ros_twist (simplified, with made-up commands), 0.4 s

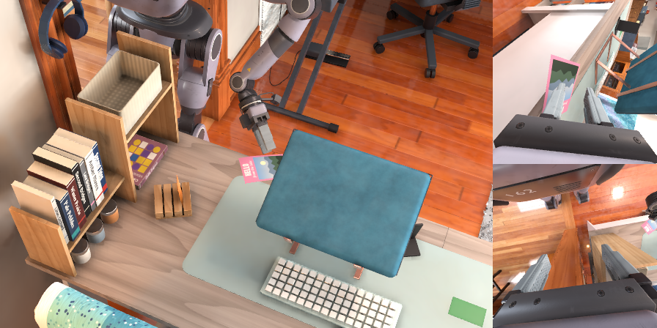R 275 46 476, 0 0 -100, 0 100 0, 94. L 347 568 47, 55 66 -51, 34 39 86, 36. Camera 1550 1022 1510, -59 -25 -77, -42 91 2

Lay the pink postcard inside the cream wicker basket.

right_twist: {linear: {x: 0.000, y: 0.000, z: 0.000}, angular: {x: 0.00, y: 0.00, z: 0.00}}
right_gripper: {position: 0.094}
left_twist: {linear: {x: -0.070, y: -0.036, z: -0.054}, angular: {x: 0.52, y: -0.43, z: 0.05}}
left_gripper: {position: 0.036}
